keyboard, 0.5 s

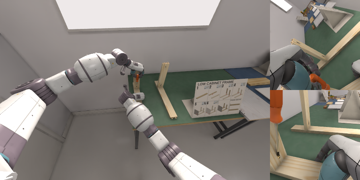R 29 718 597, -7 84 54, 99 1 12, 34, tips 22 20 153, 22 94 155, 9 56 79. L 18 497 647, -1 94 35, -98 6 -20, 11, tips 23 -43 152, 35 -78 155, 9 -71 153. Base. Head 2 46. Camera 1538, 0 72 70, 100 0 0

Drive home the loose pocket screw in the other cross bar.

R> x15 L> f7 w3 x11
